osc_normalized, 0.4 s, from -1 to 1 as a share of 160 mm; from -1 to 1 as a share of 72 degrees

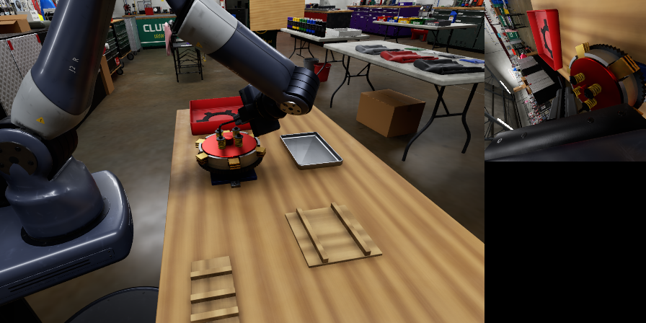R 484 25 969, -12 86 -50, 8 -50 -87, 4. Base. Camera 199 -563 1228, 38 77 -51, 89 -46 -4

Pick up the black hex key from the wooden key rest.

[0.012, -0.026, -0.015, 0.000, 0.036, -0.063, 1.00, 0.000, 0.000, 0.000]
